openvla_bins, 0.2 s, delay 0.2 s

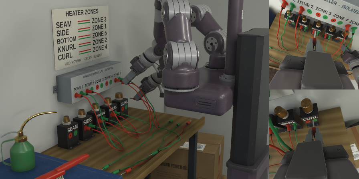R 18 40 1978, -59 61 53, 51 -22 83, 13. L -36 -41 1719, -64 64 42, 36 -24 90, 12. Base. Camera 680, -1 -97 -26

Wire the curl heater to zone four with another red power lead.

123 146 126 128 128 128 0 123 131 134 129 138 129 1 128 128 128
